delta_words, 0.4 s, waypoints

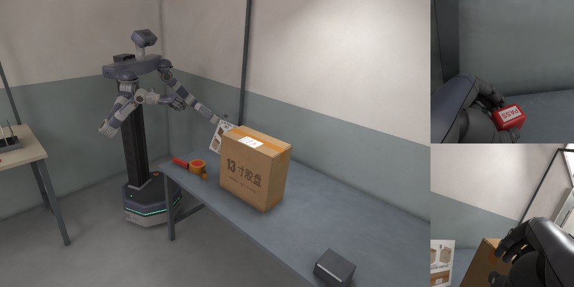R -185 545 1482, 65 74 17, 76 -64 -11, 21, tips 16 29 124, 21 65 126, 4 64 125, -12 65 121, -28 67 109. L 219 939 1938, 53 67 -53, -73 5 -68, 24, tips 21 -27 124, 21 -68 126, 4 -65 125, -12 -62 121, -27 -62 109. Base. Camera 996, 1 46 89, 100 -2 0

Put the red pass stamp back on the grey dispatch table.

R right 0 open 1t500500500i500500500m499500500r500500500l500499500 L left 1 down 5 near 1 close 15t497471489i500519493m501509496r500503499l500501500 B500500500
